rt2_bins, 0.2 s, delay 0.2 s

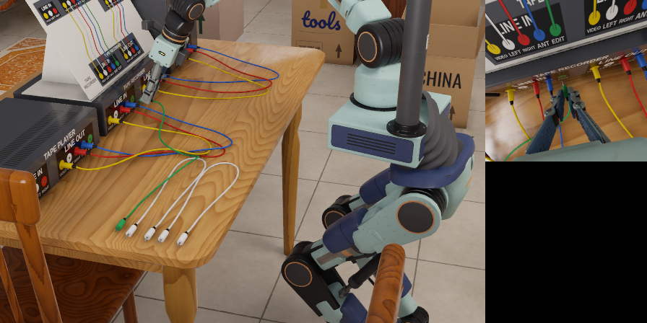R 601 182 813, 42 9 -90, 21 -98 0, 11. Base. Camera -494 1634 1571, 43 -77 -47, -88 -48 -1

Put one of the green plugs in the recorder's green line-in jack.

0 131 129 127 126 130 126 254 128 128 128
